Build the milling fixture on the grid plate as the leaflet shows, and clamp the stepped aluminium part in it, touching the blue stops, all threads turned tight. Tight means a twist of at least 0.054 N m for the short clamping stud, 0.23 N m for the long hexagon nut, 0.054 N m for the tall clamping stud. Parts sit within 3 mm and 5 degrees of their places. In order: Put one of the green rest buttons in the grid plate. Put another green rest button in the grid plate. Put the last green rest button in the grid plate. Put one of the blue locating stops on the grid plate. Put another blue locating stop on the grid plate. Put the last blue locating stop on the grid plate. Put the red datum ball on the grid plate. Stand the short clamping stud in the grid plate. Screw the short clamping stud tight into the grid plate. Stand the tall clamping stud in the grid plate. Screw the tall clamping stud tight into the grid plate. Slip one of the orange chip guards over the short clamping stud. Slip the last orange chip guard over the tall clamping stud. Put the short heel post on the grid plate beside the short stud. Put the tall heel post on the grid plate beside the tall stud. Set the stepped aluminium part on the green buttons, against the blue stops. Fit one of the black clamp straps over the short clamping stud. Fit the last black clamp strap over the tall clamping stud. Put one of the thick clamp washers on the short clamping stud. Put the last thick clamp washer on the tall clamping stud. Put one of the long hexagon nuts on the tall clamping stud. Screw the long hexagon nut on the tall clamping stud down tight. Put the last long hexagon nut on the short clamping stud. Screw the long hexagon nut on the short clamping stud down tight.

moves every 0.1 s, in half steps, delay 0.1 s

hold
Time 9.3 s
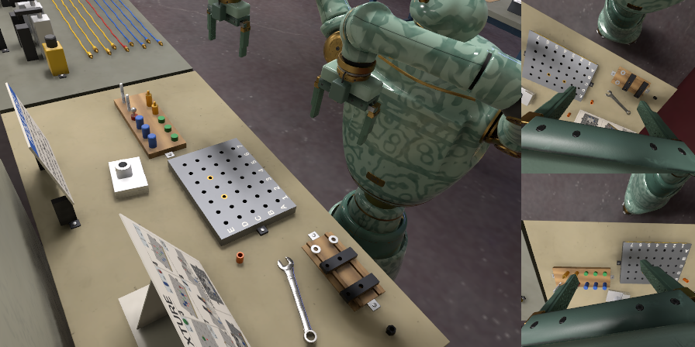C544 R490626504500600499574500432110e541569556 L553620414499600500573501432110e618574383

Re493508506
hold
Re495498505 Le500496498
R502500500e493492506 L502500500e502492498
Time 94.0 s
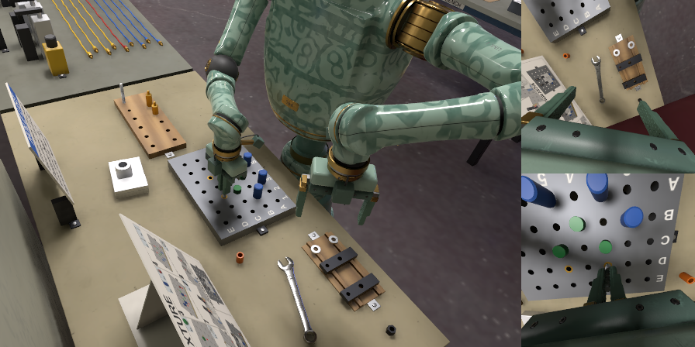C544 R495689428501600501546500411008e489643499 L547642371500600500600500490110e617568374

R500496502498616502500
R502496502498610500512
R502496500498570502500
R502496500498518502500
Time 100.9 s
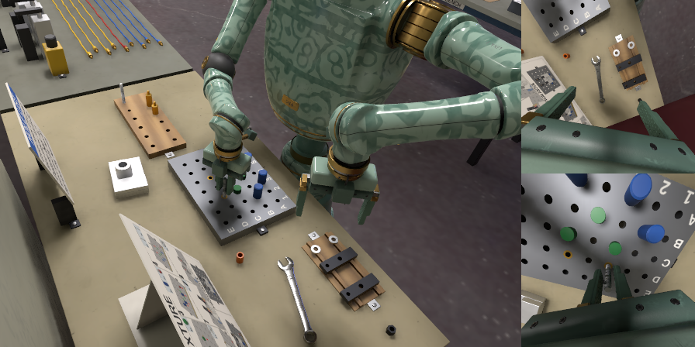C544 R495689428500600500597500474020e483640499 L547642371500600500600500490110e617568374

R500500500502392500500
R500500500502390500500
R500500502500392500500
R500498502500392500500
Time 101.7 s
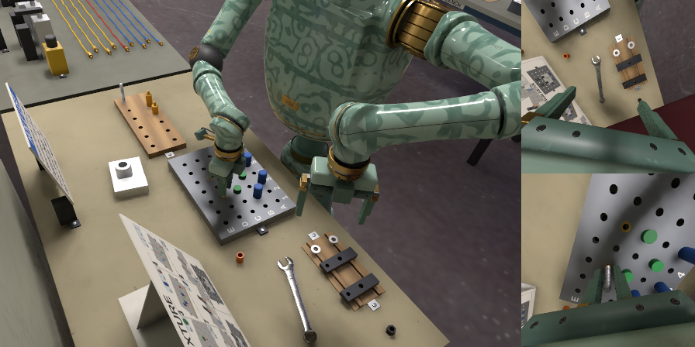C544 R495689428500600501518499598020e476634497 L548642371500600500600500490110e617568374

R500498500500390500500
R500500500502392500500
R500500500502392500500e496496499
R500500502502390500500
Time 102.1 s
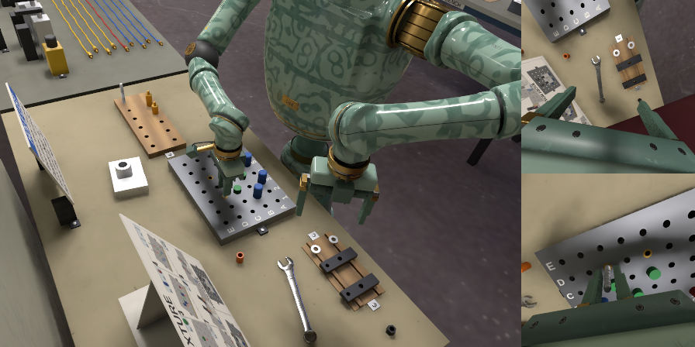C544 R495689428500600500440500580020e473632497 L547642371500600500600500490110e617568374

R500498502500390500500
R500498500500392500500
R500500500502398500480
R500500500500436500500
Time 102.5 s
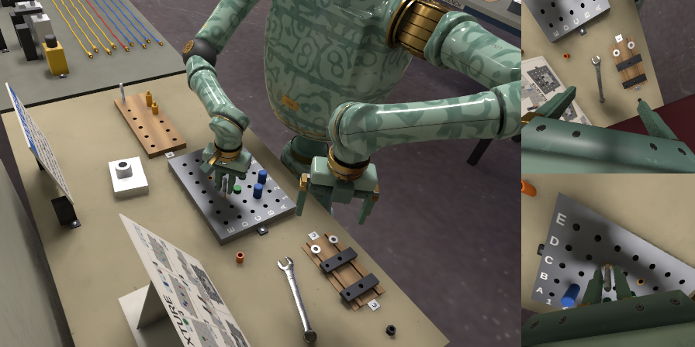C544 R495689428500600500400500505009e472630496 L547642372500600500600500490110e617568374

R500498502500476500500
hold
hold
hold
R500498500500500502500
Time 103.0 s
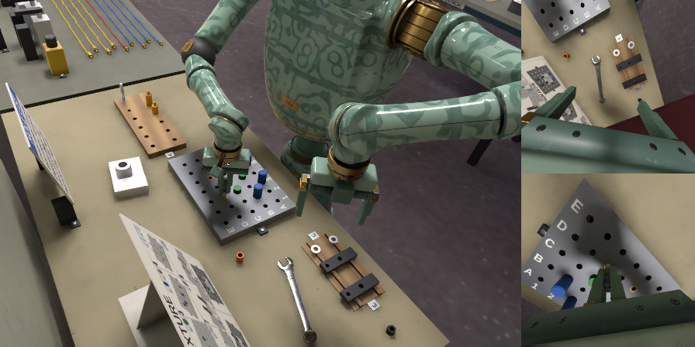C544 R495689428501600500400501500008e471630496 L547642371500600500600500490110e617568374

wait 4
R500498502
hold
hold
R500496502498546502500
R500496502498592502500
R500496502498608500500
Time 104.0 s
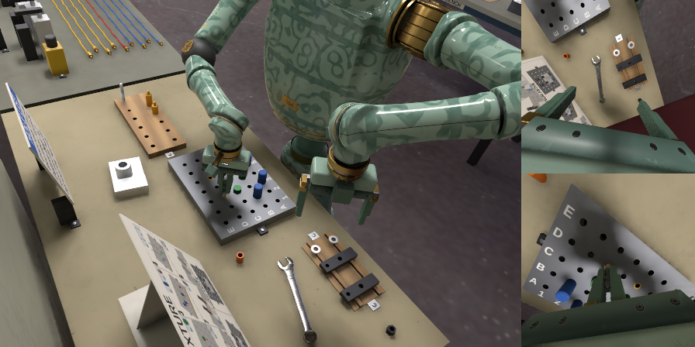C544 R496689428501600500410501543008e472631496 L547642371500600500600500490110e617568374

R500496502498610500500e511512504
R498496500498610502500
R498496502498608502500
R498496502498608502500
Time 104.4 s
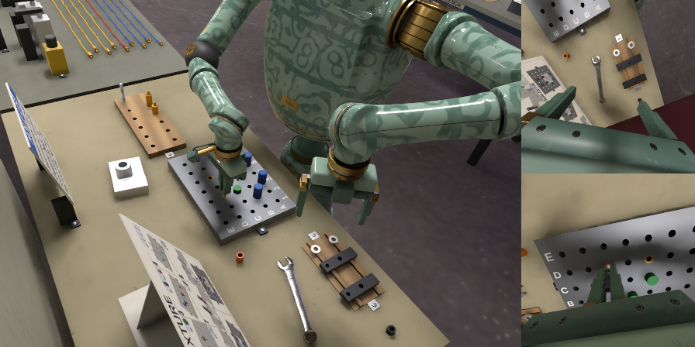C544 R496689428501600500461500592008e474633497 L548642371500600500600500490110e617568374

R498496502498610502500
R498496502498610502500
R498496502498608502500
R498496502498608502500
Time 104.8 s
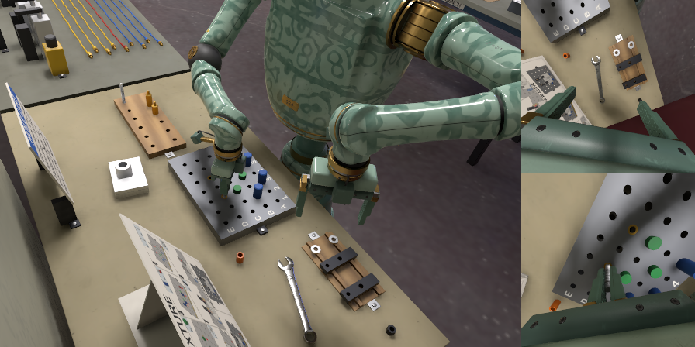C544 R496690428501600500542499591008e476635497 L547642371500600500600500490110e617568374

R498496502498610500500
R498496502498610500500e518514507
R498496502498608502500
R499496504498610502500
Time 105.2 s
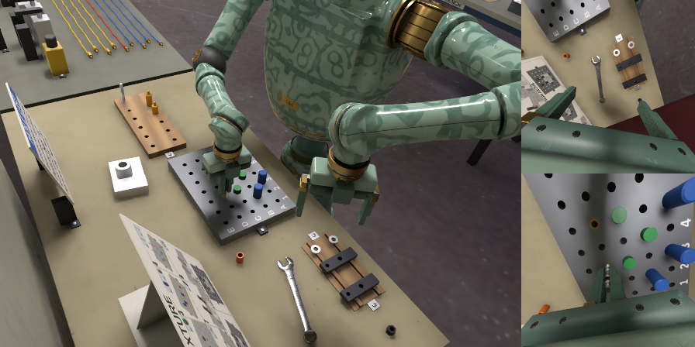C544 R495690428501600501595499530008e480637498 L547642371500600500600500490110e617568374

R499496504498610500500
R499496504498608500500
R500496502498608502500
R500494502498610502500
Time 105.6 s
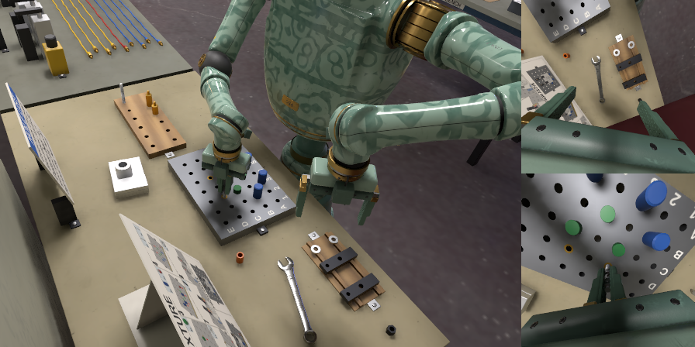C544 R495690428501600501587500450008e484640499 L547642371500600500600500490110e617568374

R500494502496610503500
R500494502498610502500
R500494502498610502500
R500494502498610502500
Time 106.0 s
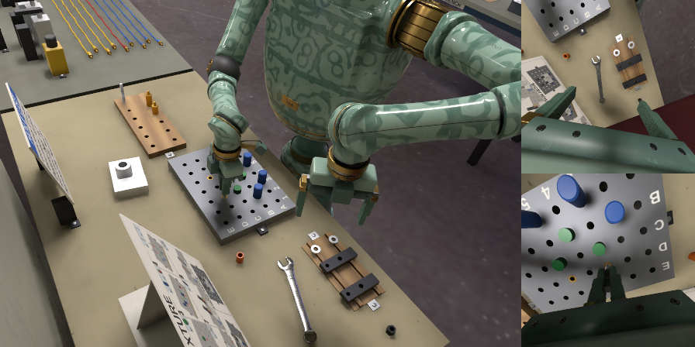C544 R495690428501600501521500402008e491643499 L547642371500600500600500490110e617568374

R500494502498602500512
R500494500498566500500
R500498502500518500500
R502500502500466500500
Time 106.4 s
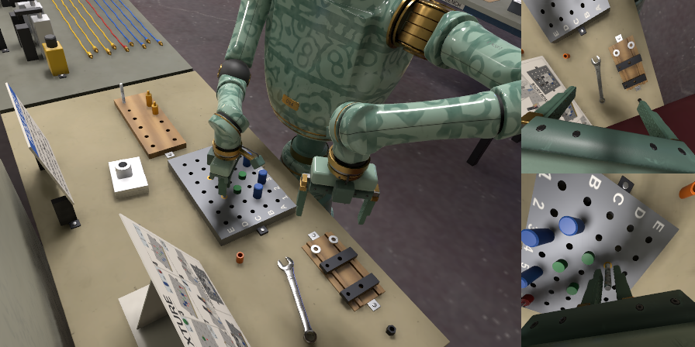C544 R495689428500600500474500404020e496645499 L548642372500600500600500490110e617568374

R500500500500426502500
R500500500500408502500
R500500502502404500500
R500500502502404500500
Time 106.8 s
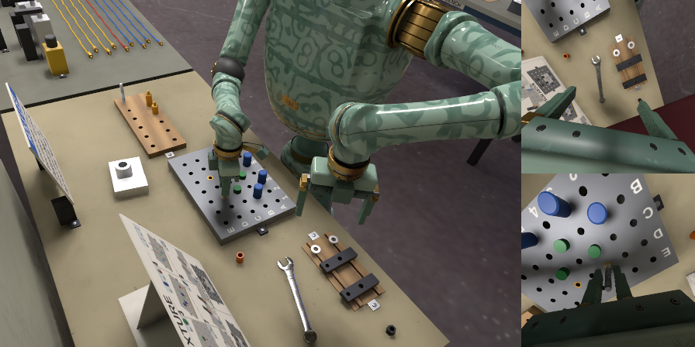C544 R495689428500600500544500410020e490643499 L547642372500600500600500490110e617568374

R500500500502406500500
R500500500502406500500
R500500502502406500500
R500498502502406500500
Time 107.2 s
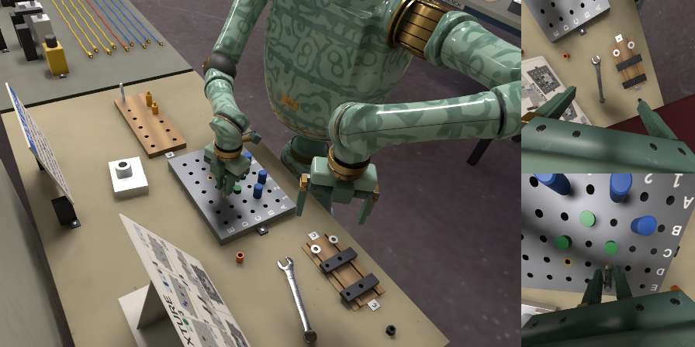C544 R495689428500600500589500454020e484640499 L547642371500600500600500490110e617568374

R500498502500412500479
R500500500500444500500
R500500500500478500500
hold
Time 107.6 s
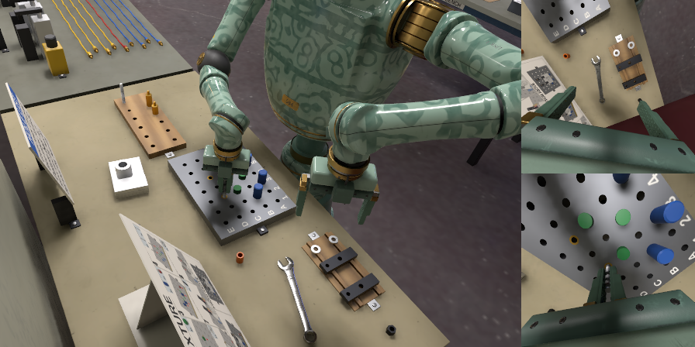C544 R495689428501600500600499495008e481639499 L547642372500600500600500490110e617568374

hold
hold
hold
R500500500500544502500
R500500500500580502500
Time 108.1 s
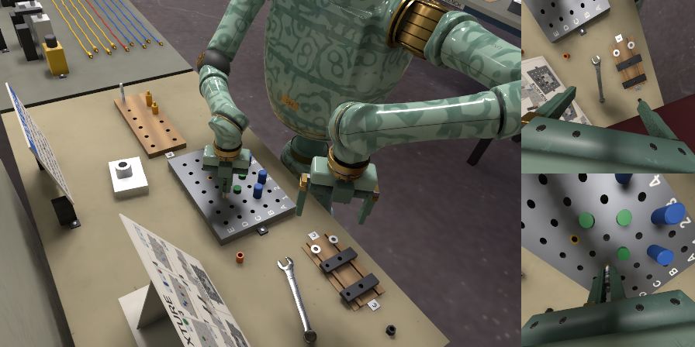C544 R495689428501600500599499483008e482639499 L547642372500600500600500490110e617568374

R500500500500560500500
hold
R500500500498504502500
hold
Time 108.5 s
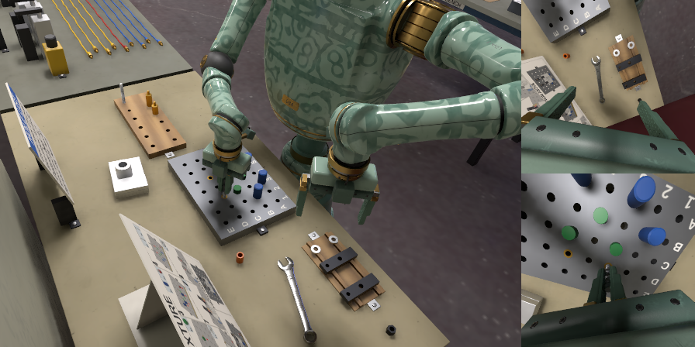C544 R495689428501600500591499458008e484640499 L547642372500600500600500490110e617568374

hold
R500500500500502502512
hold
hold
hold
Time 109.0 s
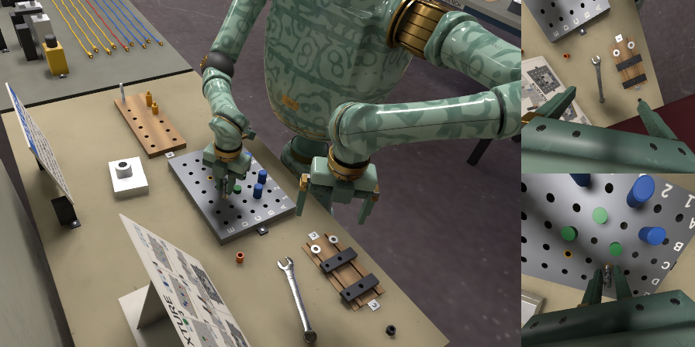C544 R495690428500600501590500457020e484640499 L547642371500600500600500490110e617568374

hold
hold
R498480502
R500462502
R500450500
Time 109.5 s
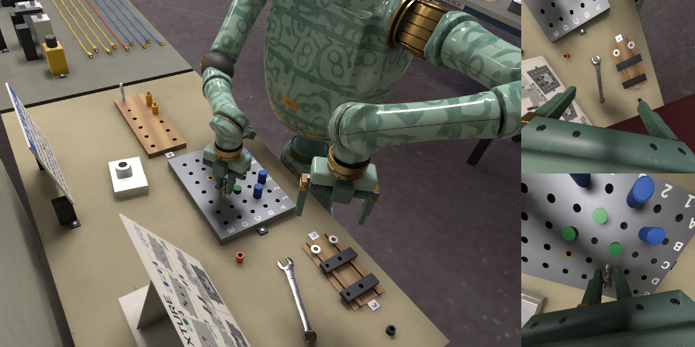C544 R495687428500600500590500457020e483640499 L547642371500600500600500490110e617568374

R498446502e482486491
R488452513
R475460529500498500500
R450470557500494500500e434486548
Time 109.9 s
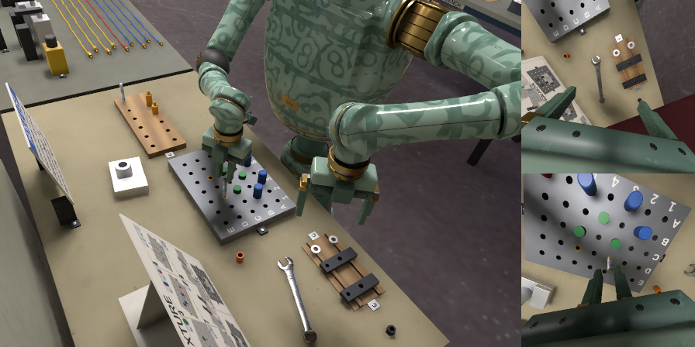C544 R494676430500600500590500457020e478638500 L548642371500600500600500490110e617568374

R427478582502492500506e415480574
R415484595502488498500e425484591
R414488597502486500500e441490600
R414492599504486499500e455490601
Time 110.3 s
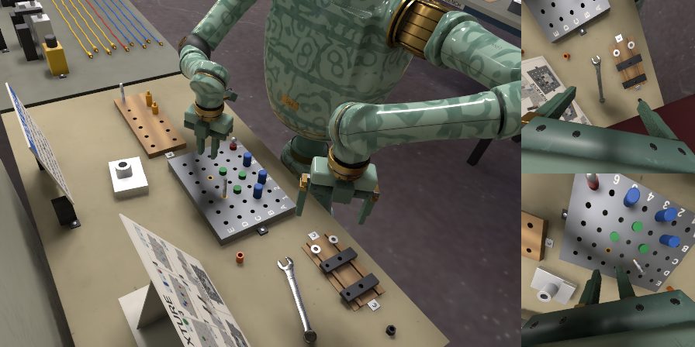C544 R478671447500600499593500464026e462635519 L547642372500600500600500490110e617568374

R414496599504484499500e466488603
R414498597502482500500e476488603
R412498598502482500500e484486601
R412498599502482500500e491482598
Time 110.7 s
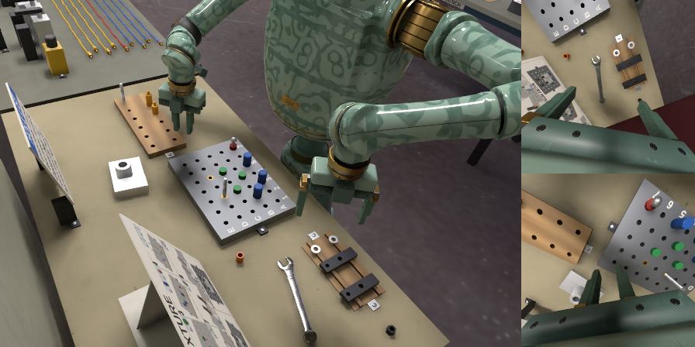C544 R457670471500600499597499478026e457632541 L547642372500600500600500490110e617568374

R414500599502482502500e499480594
R414502597502482502500e505478585
R414502597502482500500e508478578
R414504597502484500500e510478569
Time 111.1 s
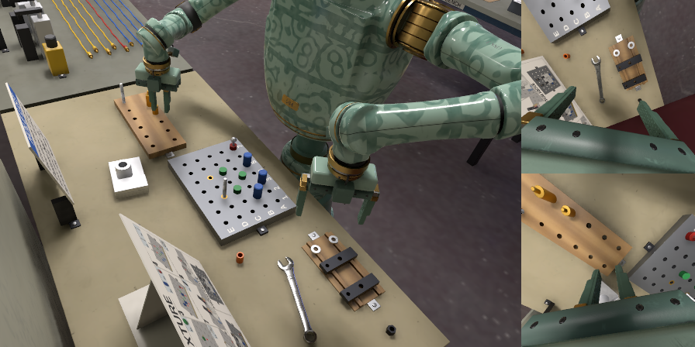C544 R440670490500600500599500490026e458628561 L547642372500600500600500490110e617568374

R413506595502486502500e510478561
R413506595500486502500e512480551
R413508595500488500500e512486540
R417512594502492500500e510490529
